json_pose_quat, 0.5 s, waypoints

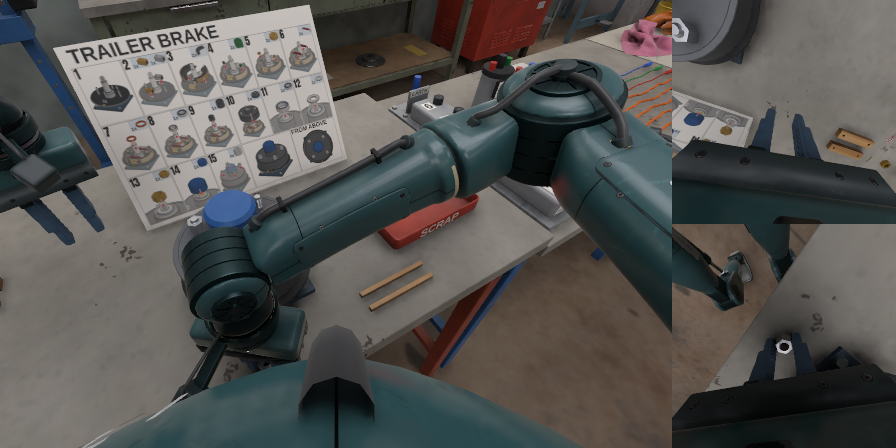R 256 91 15, 0 0 -100, 15 99 0, 23. L 390 338 126, 0 -1 -100, -63 78 0, 25. Base. Camera 108 0 451, 66 0 -75, 0 -100 0
{"right": {"position": [0.256, 0.091, 0.015], "rotation": [0.001, 0.076, 0.997, 0.001], "gripper": 0.023}, "left": {"position": [0.390, 0.338, 0.126], "rotation": [0.002, 0.335, -0.942, 0.002], "gripper": 0.025}, "base": [0.000, 0.000, 0.000]}

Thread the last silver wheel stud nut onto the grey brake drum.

{"right": {"position": [0.256, 0.091, 0.024], "gripper": 0.014}, "left": {"position": [0.390, 0.338, 0.127]}}
